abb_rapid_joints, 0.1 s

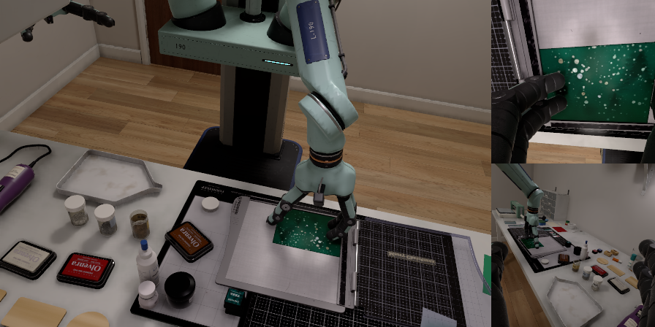R joints 41 22 -2 123 50 90 -100, 539 -302 304, 60 79 -7, 80 -60 11, 152, tips 0 -92 177, 15 90 178, -15 90 178. L joints -18 67 -51 70 7 59 55, 723 342 37, 2 15 -99, 1 -99 -15, 104, tips 0 107 168, 15 -19 178, -15 -19 178. Torso joints 480. Camera 1329 292 690, -75 -15 -65, -25 97 5
T_ROB_R: MoveAbsJ [41.0,22.0,-1.6,122.9,49.9,90.5,-99.9], vmax, fine, tool0;
T_ROB_R: g_MoveTo 152.3;
T_ROB_R: Set_thumb [0.0,-91.8,176.7];
T_ROB_R: Set_index [15.2,90.1,178.2];
T_ROB_R: Set_middle [-15.2,90.1,178.2];
T_ROB_L: MoveAbsJ [-17.8,67.5,-50.8,70.1,7.0,59.4,54.8], vmax, fine, tool0;
T_ROB_L: g_MoveTo 103.5;
T_ROB_L: Set_thumb [0.0,107.2,168.5];
T_ROB_L: Set_index [15.2,-18.8,178.2];
T_ROB_L: Set_middle [-15.2,-18.8,178.2];
Set_torso [480.1];

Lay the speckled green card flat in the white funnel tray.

T_ROB_R: MoveAbsJ [40.9,22.0,-1.6,122.9,50.0,90.4,-99.8], vmax, fine, tool0;
T_ROB_L: MoveAbsJ [-18.1,68.2,-51.5,70.0,6.7,58.9,55.7], vmax, fine, tool0;
T_ROB_L: g_MoveTo 88.4;
T_ROB_L: Set_thumb [0.0,102.0,171.7];
T_ROB_L: Set_index [15.2,-18.7,178.2];
T_ROB_L: Set_middle [-15.2,-18.7,178.2];
